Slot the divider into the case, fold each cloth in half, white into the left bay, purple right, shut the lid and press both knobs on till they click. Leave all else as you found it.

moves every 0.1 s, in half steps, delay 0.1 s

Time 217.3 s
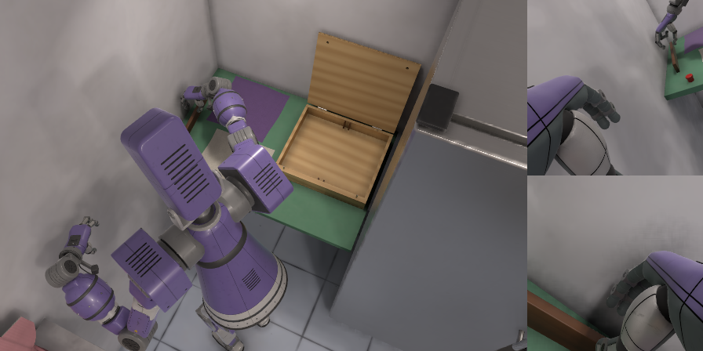C562 R416899550485599506408483535036t515521624i524572625m506571625r490541566e473849473 L350865394501594534504534406069t515495624i523411625m506411625r490460566e395872320

R499504498t500503500i500498500m500498500
R501520497500500504500t500504500i500496500m500497500
R501538497502500506500t500501500i500501500m500499500
R502550499502500506500t501512497i499495499m500494498r500500499
R498548501t500501500i500498500m500499500r500499501
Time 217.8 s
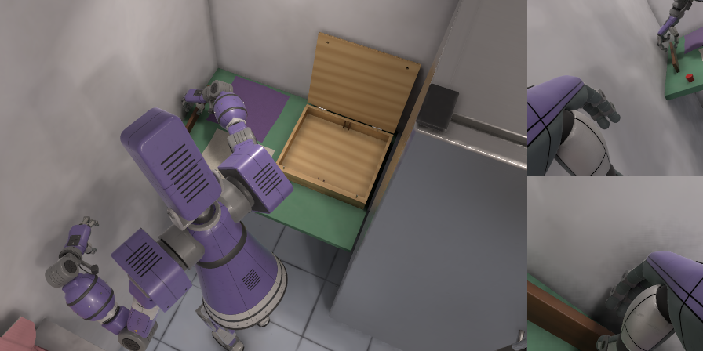C562 R416906549481598507409480535028t515526624i523570625m506568625r490541565e472849473 L350866394501594534504534406069t515495624i523411625m506411625r490460566e395872320

R498540501t500508498i500496499m500496499r500499500
R497530499t501518495i499491498m500491497r500500497
R499518498t500500501i500500501m500499500r500501500
Rt499490503m500505502r500500501
R500504500t499486503i501505501m500506502r500500502
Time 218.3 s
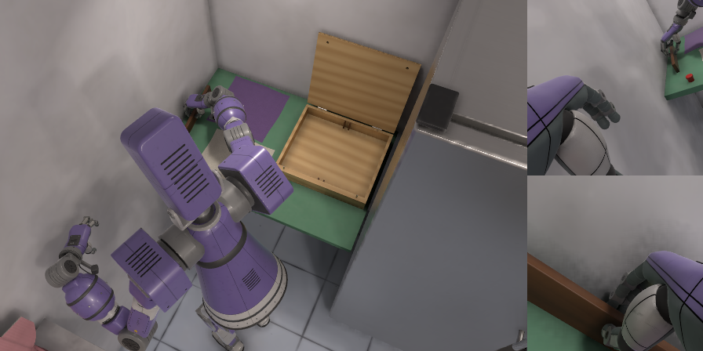C562 R416912549481598507409479535016t515534623i523565625m506564624r490541565e470846475 L350865394501594534504534406069t515495624i523411625m506411625r490460566e395872320

Rt500493501i501502500m500503501
Rt500499500
Rt500506500i500497500m500497500
Rt500507500i500495500m500495500
Rt500506500i500495500m500495500
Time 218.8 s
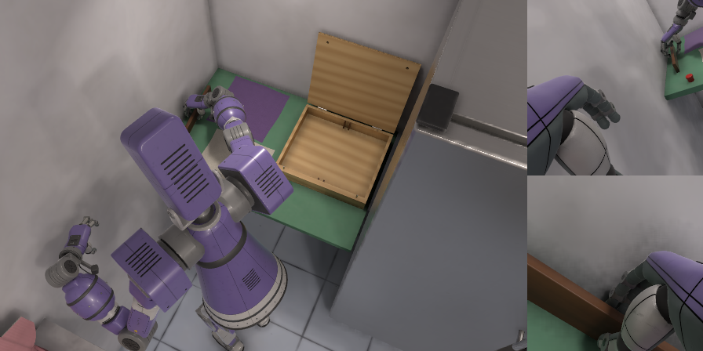C562 R416913550481598507409479535024t515528625i524567625m506567625r490540566e469846475 L350866394501594534504534406069t515495624i523411625m506411625r490460566e395872320

Rt500505500i500495500m500495500
Rt500505500i500495500m500495500
Rt500505500i500495500m500494500
Rt500501500m500499500
Rt502519493i498491497m499491496r500500499
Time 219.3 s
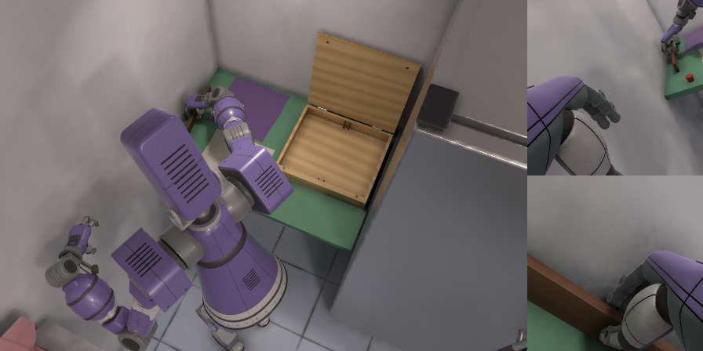C562 R416913550481598507409479535012t515533625i524560626m506560626r490540566e469846475 L350865394501594534504534406069t515495624i523411625m506411625r490460566e395872320

Rt505537481i496483492m499483490r500500497
Rt507547470i495476488m499477486
Ri496476488m498477486r500500497
Rt507545471i496475488m498476486r500500497
hold
